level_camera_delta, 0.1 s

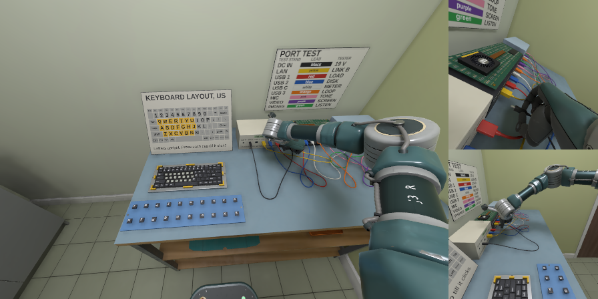R 324 522 516, 17 96 20, 98 -18 2, 0, tips 18 35 106, 19 55 108, 7 45 63, -10 43 55, -22 42 51. Base. Head -4 45. Camera 571, 0 71 70, 100 0 0

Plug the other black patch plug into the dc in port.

R500504519498501493499t501507497i502492495m500500500r500500500l501499501 B500500500
